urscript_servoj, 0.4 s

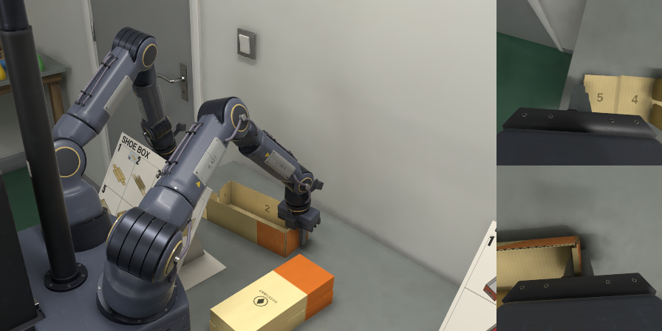R joints -31 79 -41 71 34 36 160, 605 -73 20, 16 3 -99, 21 -98 0, 6. L joints 0 52 -38 101 72 15 102, 503 392 51, 34 7 -94, 21 -98 0, 0. Torso joints 593. Base. Camera -291 -912 947, 56 67 -49, 77 -64 1
servoj([-0.5336, 1.3840, -0.7071, 1.2320, 0.6014, 0.6267, 2.7912]) # right
rq_move(241) # right
servoj([0.0068, 0.9054, -0.6662, 1.7622, 1.2560, 0.2584, 1.7805]) # left
rq_move(255) # left
set_torso([0.593])
set_base([0.000, 0.000, 0.0000])

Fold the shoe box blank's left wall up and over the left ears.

servoj([-0.5288, 1.3900, -0.6984, 1.2365, 0.6063, 0.6093, 2.7840]) # right
servoj([0.1328, 0.9401, -0.5125, 1.7347, 1.3629, 0.1581, 1.6210]) # left
rq_move(254) # left
set_base([0.000, 0.000, 0.0005])
